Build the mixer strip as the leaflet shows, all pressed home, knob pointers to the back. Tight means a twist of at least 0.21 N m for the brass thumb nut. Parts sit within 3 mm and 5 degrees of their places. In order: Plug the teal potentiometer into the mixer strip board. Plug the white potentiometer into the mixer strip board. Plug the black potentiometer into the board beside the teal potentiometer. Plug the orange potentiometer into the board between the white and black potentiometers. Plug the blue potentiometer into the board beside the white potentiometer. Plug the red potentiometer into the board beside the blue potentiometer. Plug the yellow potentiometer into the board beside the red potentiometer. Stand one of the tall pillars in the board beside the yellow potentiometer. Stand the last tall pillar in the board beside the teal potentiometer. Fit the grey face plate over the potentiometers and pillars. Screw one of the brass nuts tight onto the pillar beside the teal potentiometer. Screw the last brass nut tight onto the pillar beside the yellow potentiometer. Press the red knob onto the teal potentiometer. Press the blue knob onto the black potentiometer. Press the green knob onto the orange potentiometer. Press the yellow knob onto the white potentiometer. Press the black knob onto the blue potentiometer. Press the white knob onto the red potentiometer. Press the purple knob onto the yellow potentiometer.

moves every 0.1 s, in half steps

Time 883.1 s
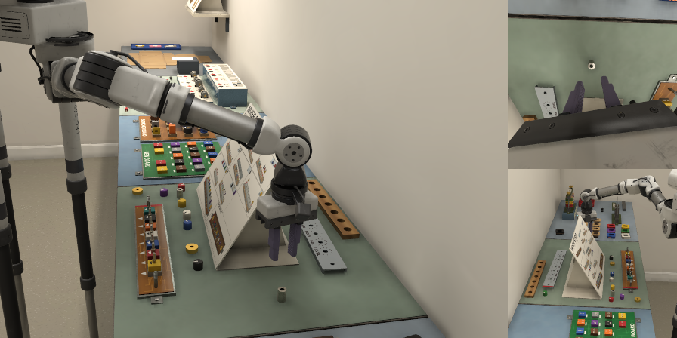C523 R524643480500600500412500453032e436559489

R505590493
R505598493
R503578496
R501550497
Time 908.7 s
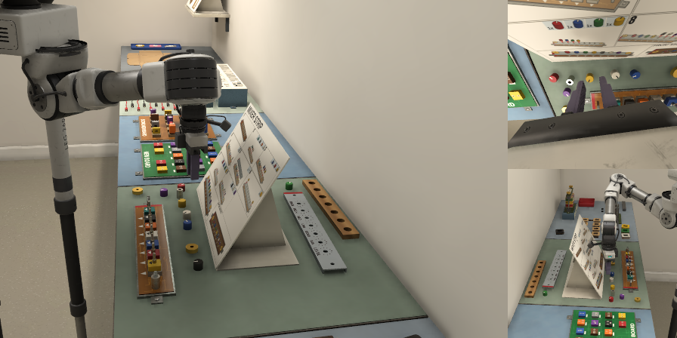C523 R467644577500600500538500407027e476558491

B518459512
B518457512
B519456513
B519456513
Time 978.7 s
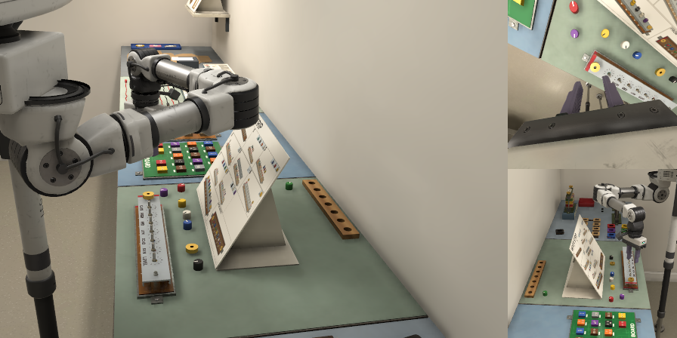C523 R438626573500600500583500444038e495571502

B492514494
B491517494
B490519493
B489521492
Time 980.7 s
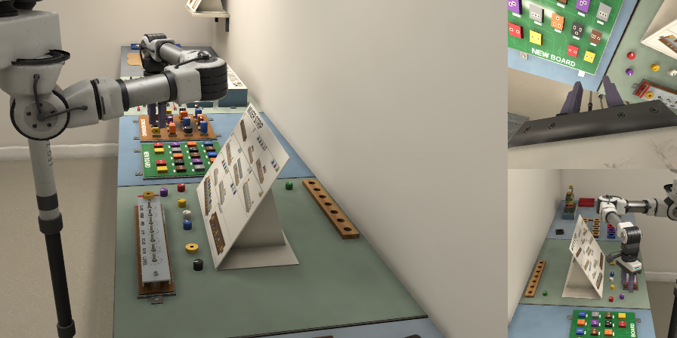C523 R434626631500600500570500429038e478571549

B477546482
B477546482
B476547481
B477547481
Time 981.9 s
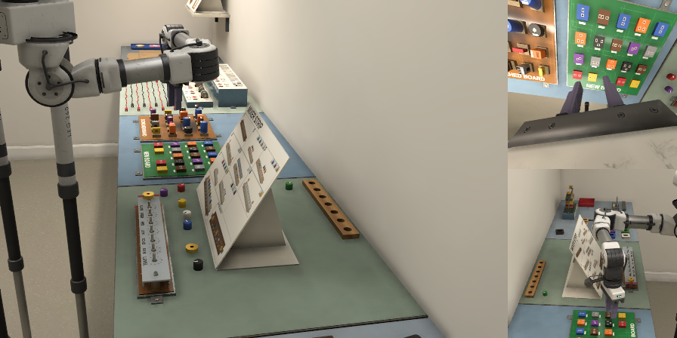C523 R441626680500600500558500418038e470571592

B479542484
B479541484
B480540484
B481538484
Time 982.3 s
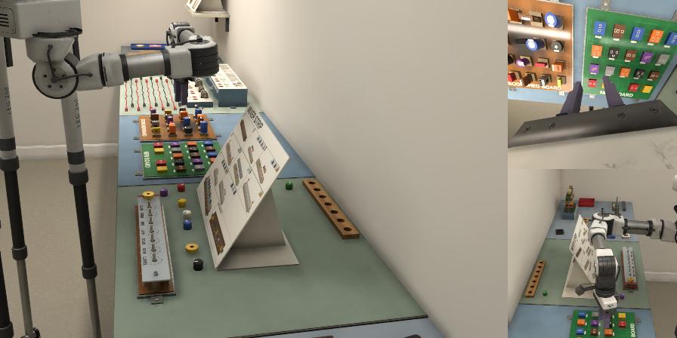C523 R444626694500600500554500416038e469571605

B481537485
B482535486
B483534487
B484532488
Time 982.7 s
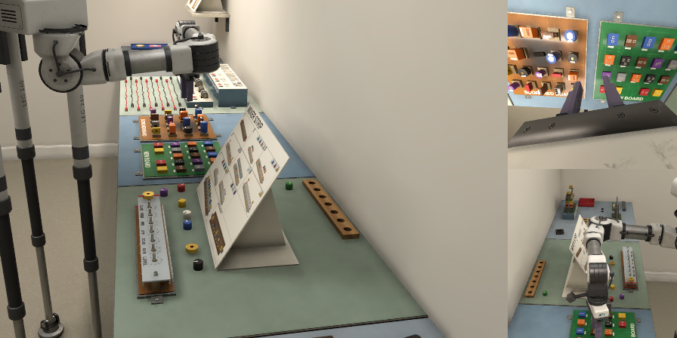C523 R447626706500600500550500414038e468571616

B485530488
B486528489
B487526490
B488524490
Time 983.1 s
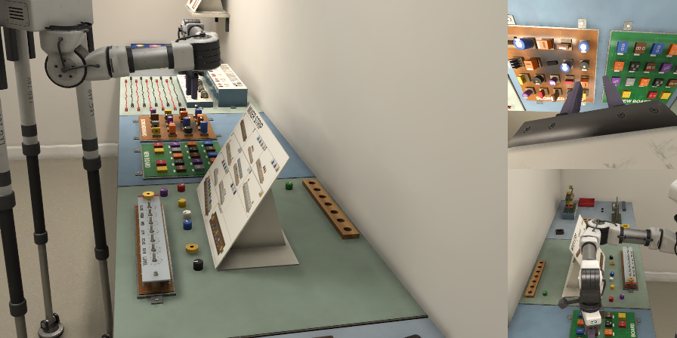C523 R450626716500600500547500412038e469571625

B489522491
B490519492
B491517493
B492515494
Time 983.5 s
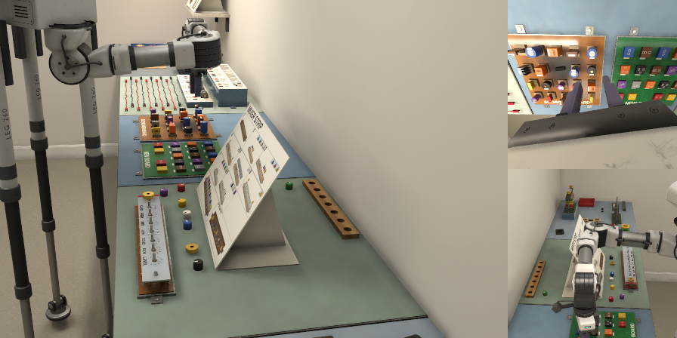C523 R453626722500600500545500411038e469571632

B493513495
B495510496
B496507497
B498505498
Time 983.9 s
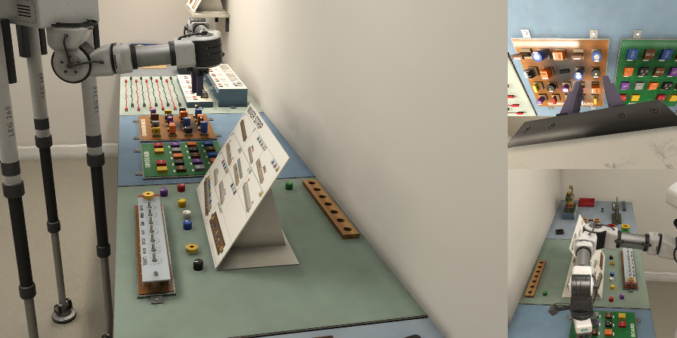C523 R454626725500600500544500410038e469571635

B499503499
hold
hold
hold
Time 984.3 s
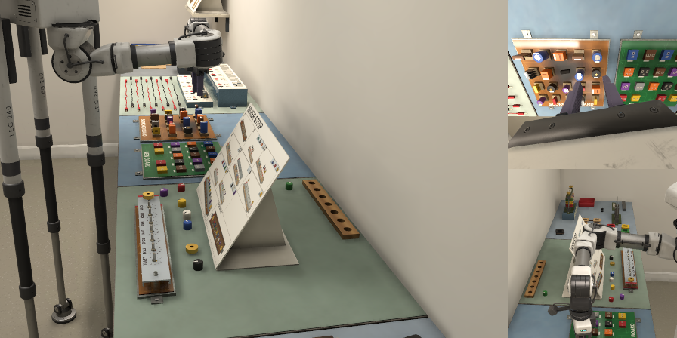C523 R454626725500600500544500410038e469571636

R502502473
R506506441500498500506
R509508410500494500500
R508508388500488500500
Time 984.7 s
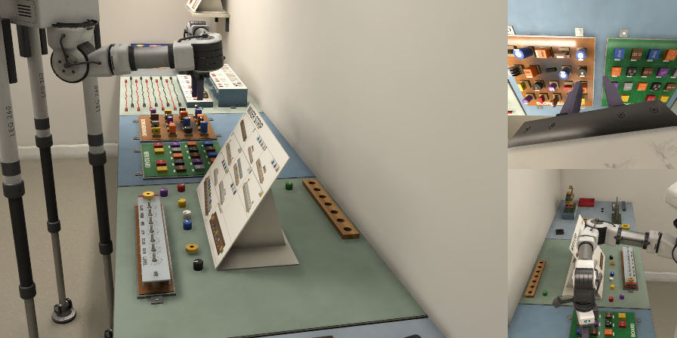C523 R456627711500600500547500412038e470571624

R510510377500482500500
R511510373500476502500
R511510373498468502500e475514368
R511510373498462500500e464516373
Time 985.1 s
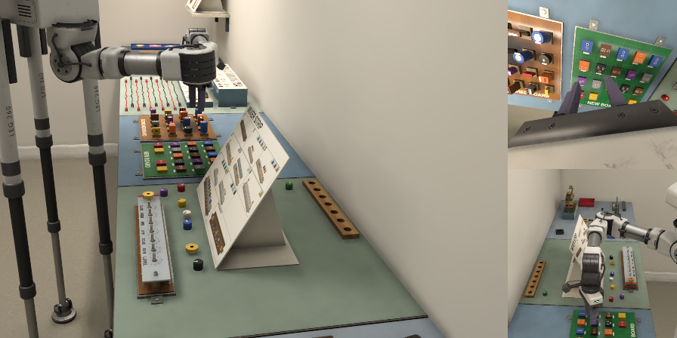C523 R458629684500600501564501423044e468573596

R511512373498460500500e453518369
R511512373500458500500e439516370
R512510375500458500500e428516376
R509512373498458500500
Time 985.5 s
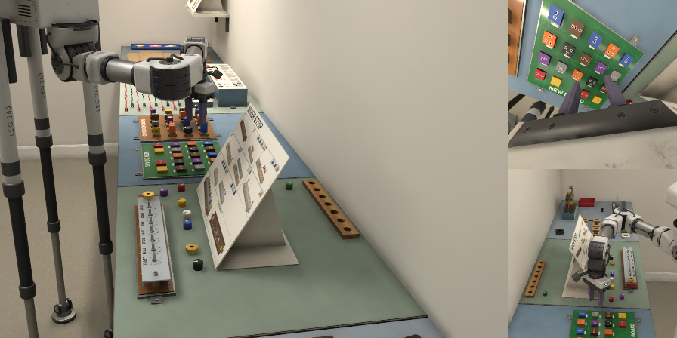C523 R461632656500600501584500446044e455577568

R512510375498456500500
R512512375498456500500
R512510375500456500500
R512510375500458500500
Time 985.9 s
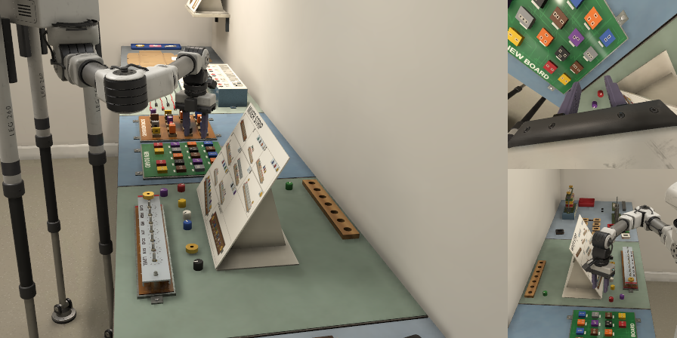C523 R463634628500600501597500476044e432579546

R512510375498458500500e388514434
R514510374498456500500
R514512374500456500500
R512512375500456500500
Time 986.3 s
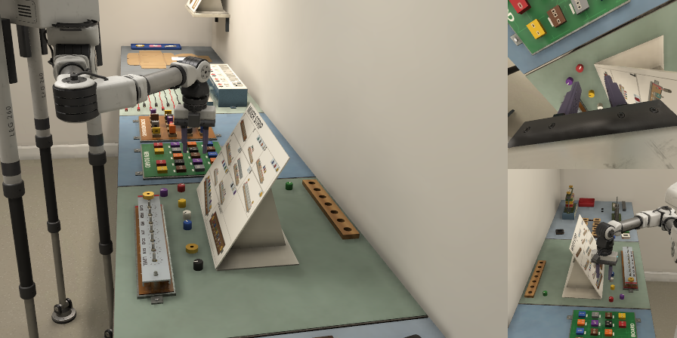C523 R466637601500600501600500507044e408582534

R512512375500456500500
R514510374498456500500
R514510374498456498500
R514510374500456498500
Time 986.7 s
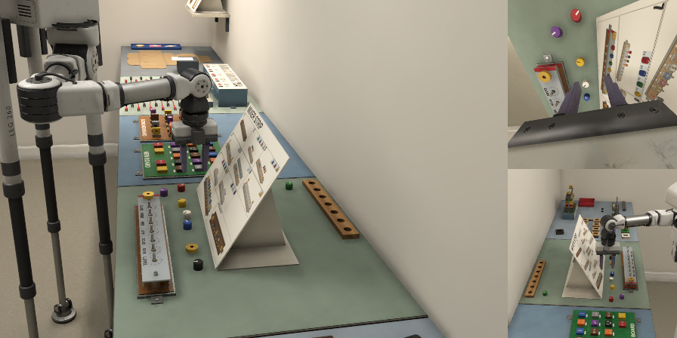C523 R469639573500600500592500539044e390582530

R514512374500458500500e456508497
R514512374498458500500
R512512375498456500500
R511512373500458498500
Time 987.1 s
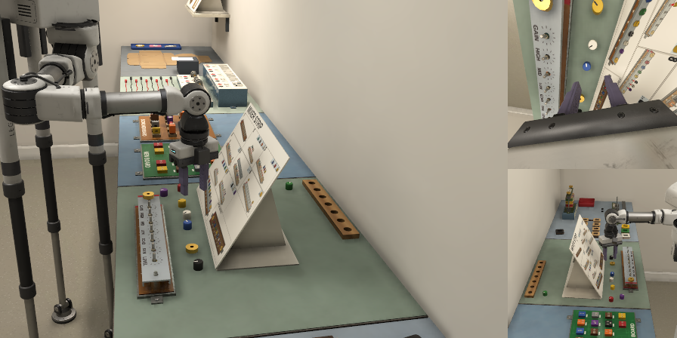C523 R471641546500600501576500565044e382583529

R513512372500462498500
R514514374498468500500
R513524382498474500500
R512540393498480498500
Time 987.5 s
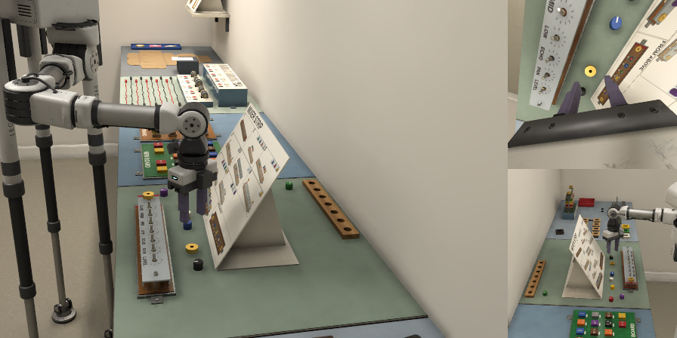C523 R474646519500600501560500580044e383583529

R510558424500486498500
R507566458
R505556485498496500500
R503536495e507524503
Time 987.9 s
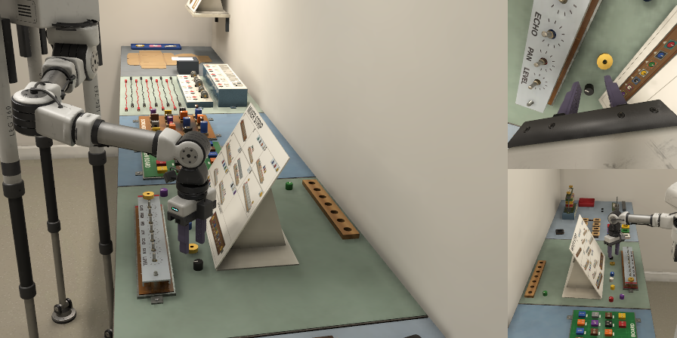C523 R475658510500600500555500583044e386589530

R502518500
hold
hold
R500500502
hold
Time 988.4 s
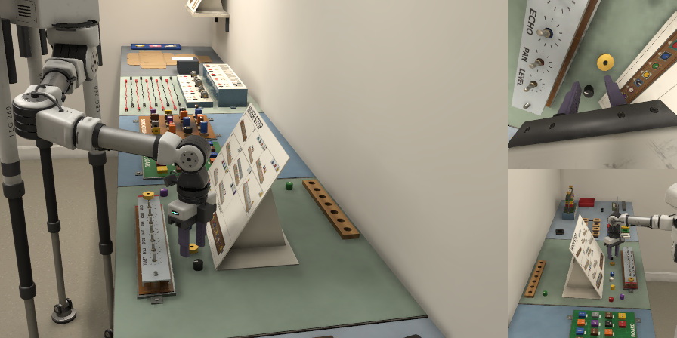C523 R475659511500600500555500583044e386591530

hold
R497502523
R495504544
R494508548
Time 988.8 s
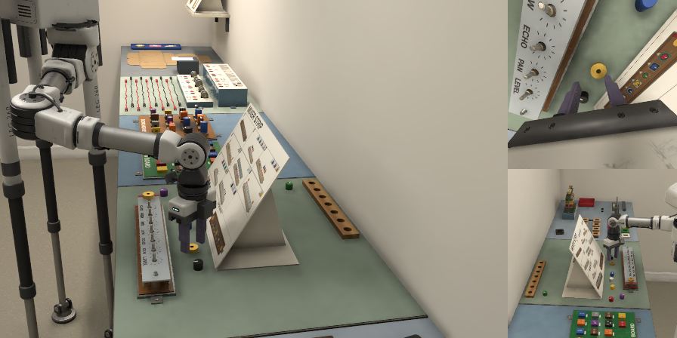C523 R474660516500600500555500583044e385591530

R494512540
R497518523
R499524506
R500522500
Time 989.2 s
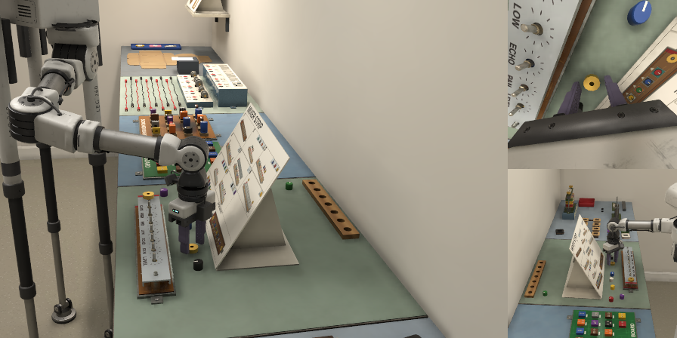C523 R473664520500600500555500583044e384593530

R500516500
hold
hold
R500500500500500500460
R500500500500500500460
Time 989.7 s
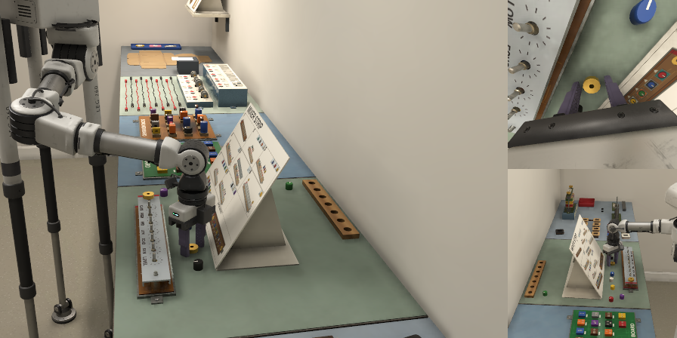C523 R473666520500600500555500583044e384594531

R500500500500500500460
hold
R500500500500500500464
hold
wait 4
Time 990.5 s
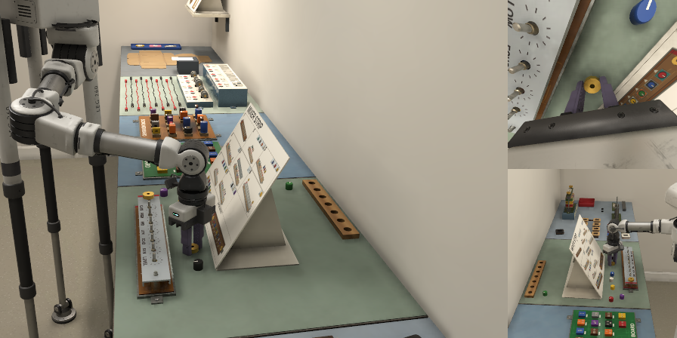C523 R473666520500600500555500583028e384594531

R500472500
R500440498
R498414492500502500500
R494406483500504500500
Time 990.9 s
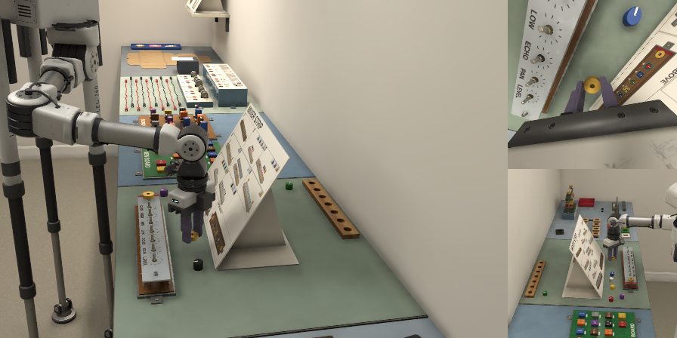C523 R473655520500600500556500583028e383588530

R483428448500506500500
R470458410500510500500e485488499
R463482387502512500500e488500501
R462496381500512500500
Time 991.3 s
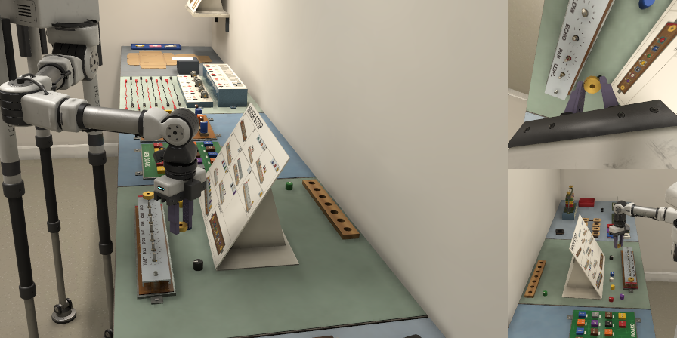C523 R468644503500600501561499579028e381583529

R466502391498510500500
R469502406498506500500
R477500431498504500500
R486498454
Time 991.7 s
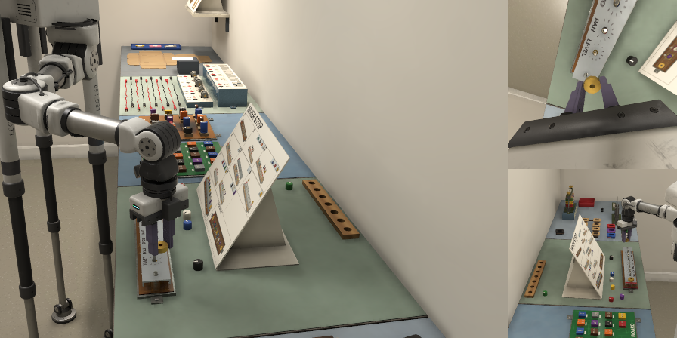C523 R461644483500600501565499576028e383583529

R495498477
R498500492
hold
hold
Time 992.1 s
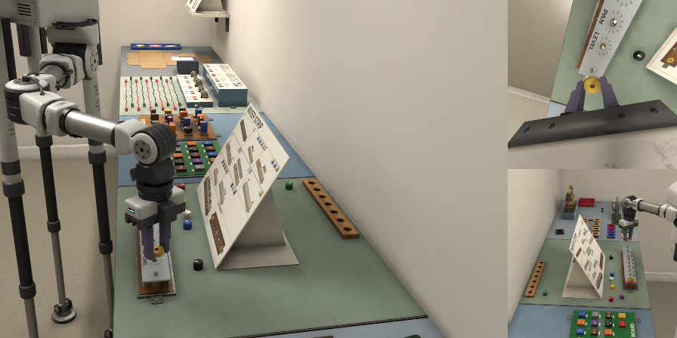C523 R460644480500600500565500576028e384582530

R497512505
R493526506
R493536504
R497538503
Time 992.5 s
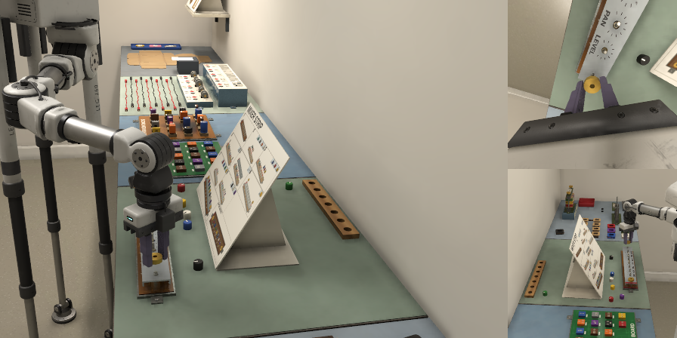C523 R459649481500600500565500576028e382585530

R500532502
R500522500
R500514500
R500510500
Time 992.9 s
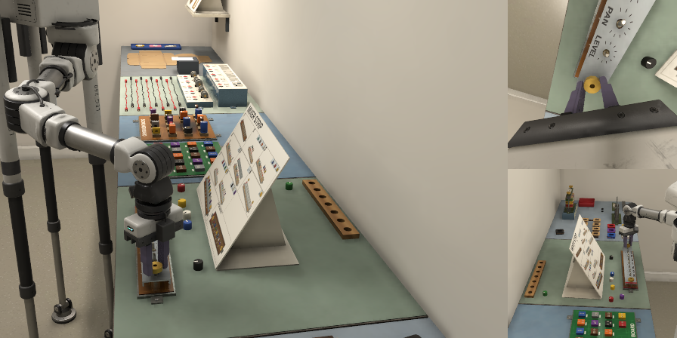C523 R459654481500600500566500576028e383587530

R500508500
R500508500
hold
hold
R500504500500518500500
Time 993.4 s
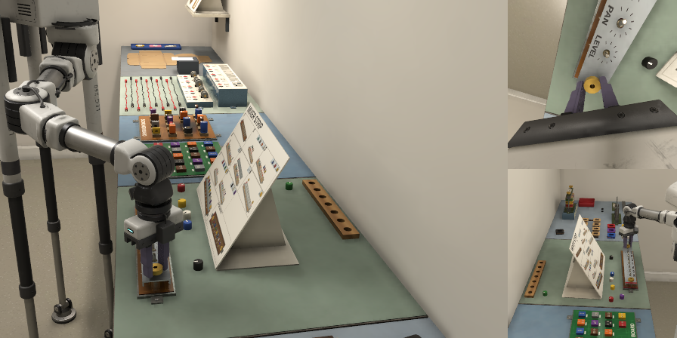C523 R459655481500600500566500576028e383588530

R500504500500542500500
R500504500500572500500
R500504500500596500500
R500504500500610500500
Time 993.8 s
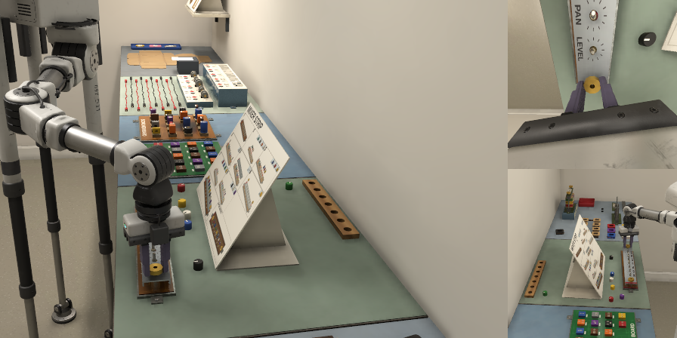C523 R459655481500600500593500536027e383588530

R500504500500612500500
R500504500500612500500e500512500
R500504500500614500500
R500504500500614500500
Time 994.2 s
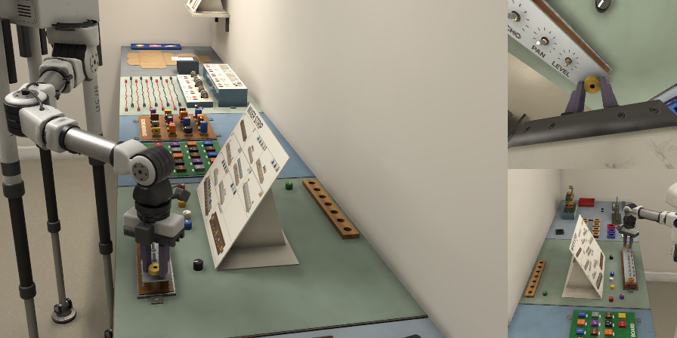C523 R459655481500600500589500455027e382590530

R500504500500612500500
R502504500500612500500
R502504500500614500500
R502504500500614500500
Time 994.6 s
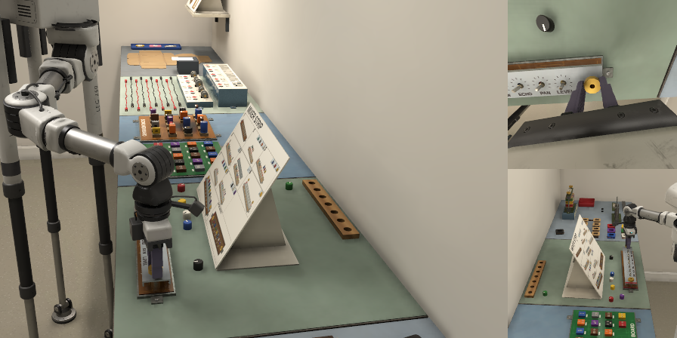C523 R459655481500600500527500404027e382590530

R502502500500612500500
R502502500500612500500e502512502
R502502500500612500500
R502502500500614500500
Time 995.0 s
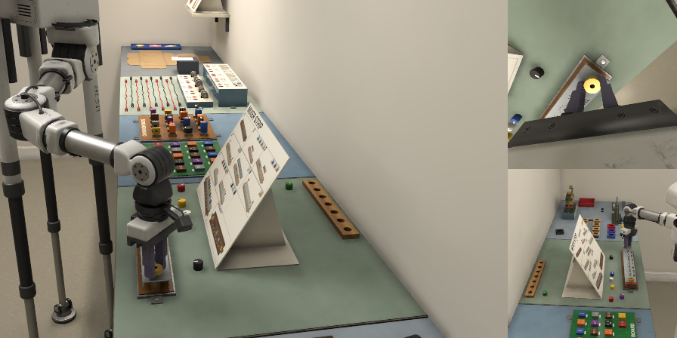C523 R459655481500600500448500415027e382592530

R502502500500614500500
R502502500500612500500
R502502500500612500500
R502502498500614500500
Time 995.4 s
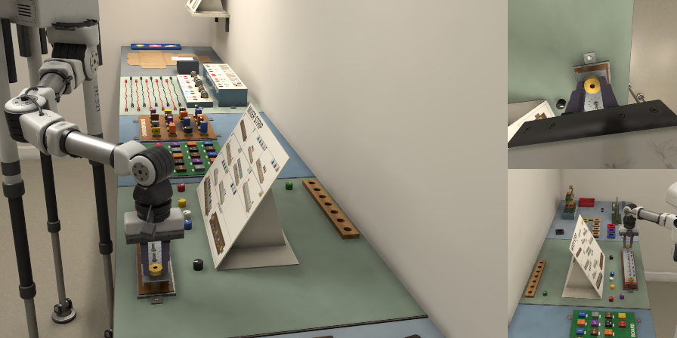C523 R459655481500600500402500481027e382593531

R502502498500614500500
R502502498500612500500
R502502498500612500500e504514501
R502502498500612500500
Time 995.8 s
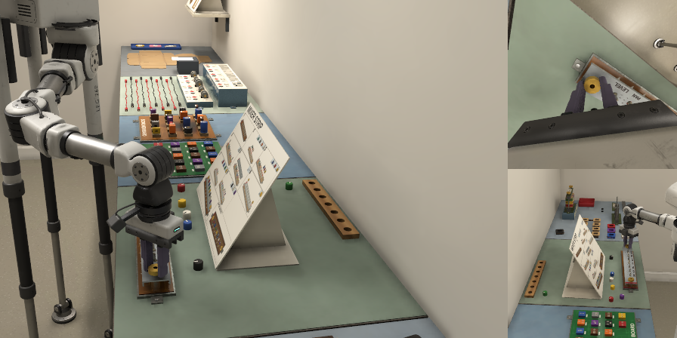C523 R459655481500600500420500560027e383595531

R502502498500614500500
R502502498500614500500
R502502498500608500510
R502502498500584500509
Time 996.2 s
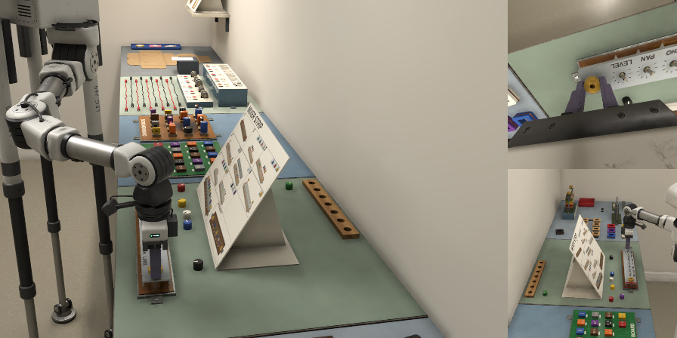C523 R459655481500600500489500599027e383597531

R500500500500554500500
R500500500500510500500
R500502500500468500500
R500500500500428500500
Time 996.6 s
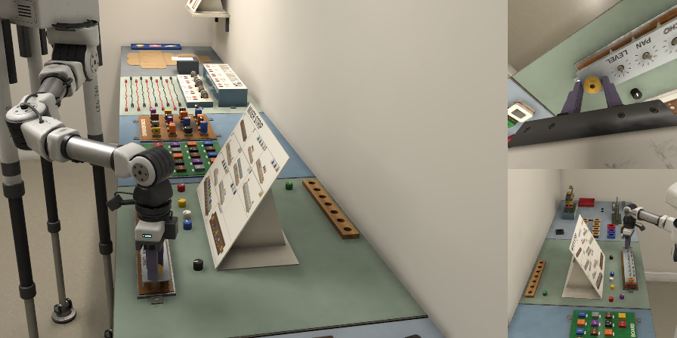C523 R459655481500600500500500600036e383597531

R500500500500398500500
R500500498500384500500
R500500500500382500500
R500500500500382500500e500496500
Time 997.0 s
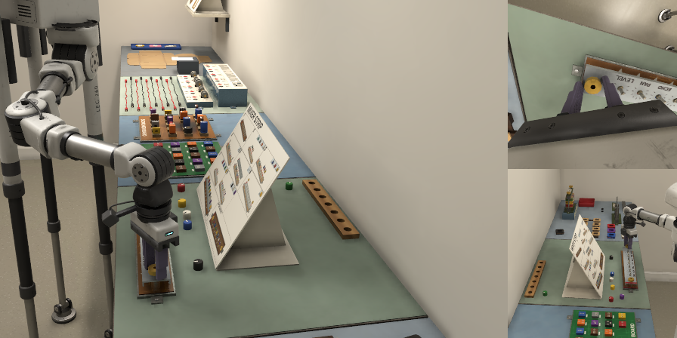C523 R459655481500600500428500569036e383595531

R500500500500380500500
R500500500500380500500
R500500500500382500500
R500500500500382500500
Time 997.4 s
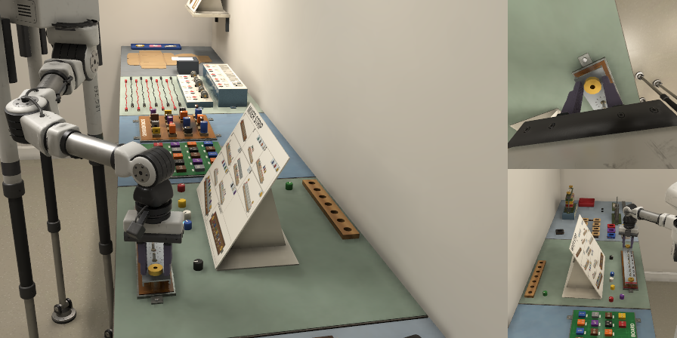C523 R459655481500600500401500488036e383593531

R500500500500382500500
R500500502500382500500
R500500500500380500500
R500500500502380500500
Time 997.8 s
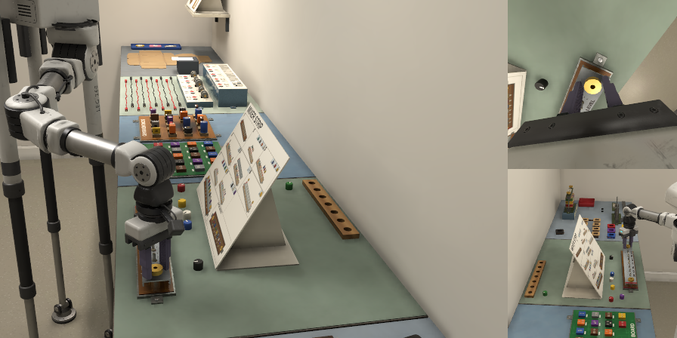C523 R459655481500600500447500416036e383591530

R500500500502382500500e502500500
R500500500500382498500
R500500500500382498500
R500500500500382500500
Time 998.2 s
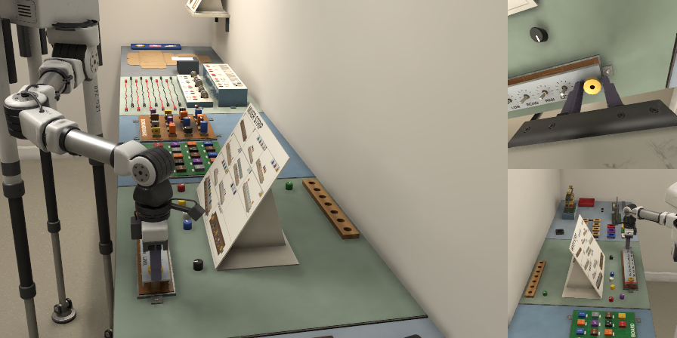C523 R459655481501600500531500405036e382590530

R500500500500382500500
R500500500500380500500
R500500500500380500500
R500500500500382500500
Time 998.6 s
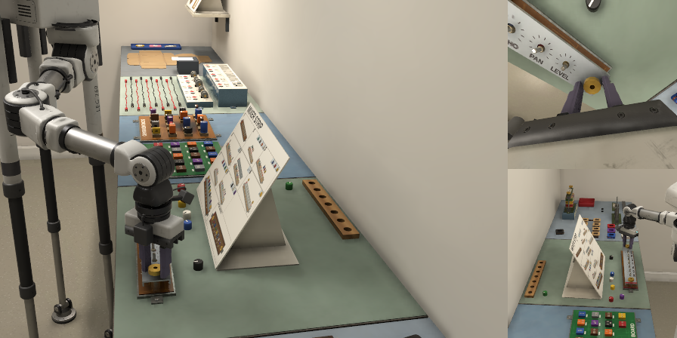C523 R459655481500600500593500464036e382589530

R500500500500382500500
R500500500500382500500e502502500
R500500500500386500489
R500500500500410500500
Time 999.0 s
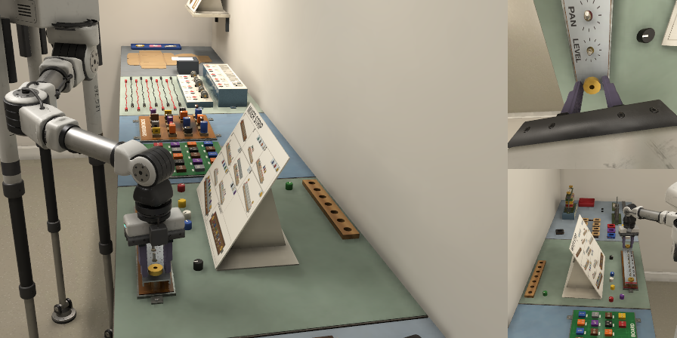C523 R459655481500600500588500548036e382589530

R500500498500440500500
R500500500500470502500
R500500500
hold
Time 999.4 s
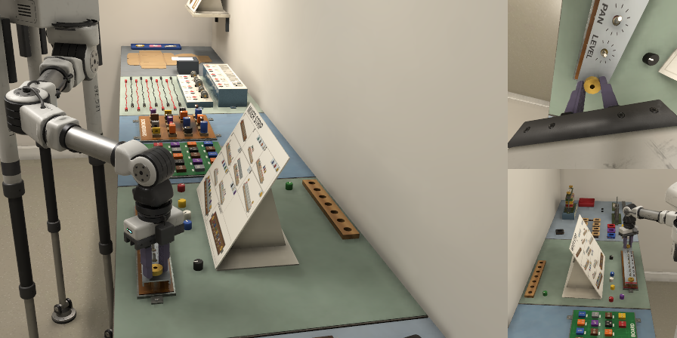C523 R459655481500600500571500571027e383588530

R500500500500500500497
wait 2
R500500500500548500500
R500500500500594500500
R500500500500612500500
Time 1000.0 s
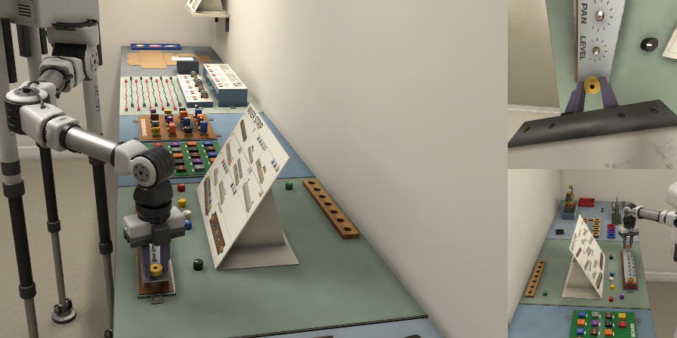C523 R459655481500600500590500543027e383588530

R500500500500612500500
R500500500500614500500e500508500
R500500500500614500500
R500500500498614500500
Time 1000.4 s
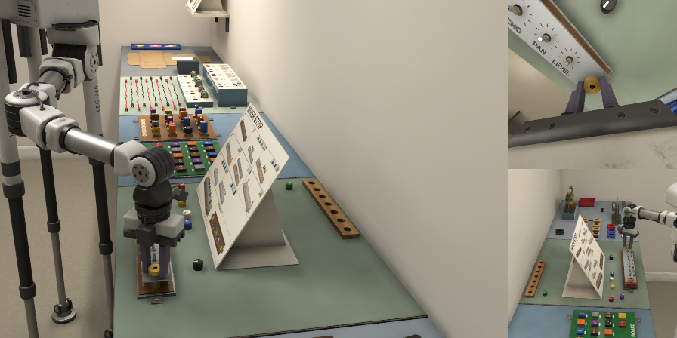C523 R459655481500600500592500461027e383589530

R500500500498608500500
R500500500500582500500
R502500500500554500500
R502500500500540500500
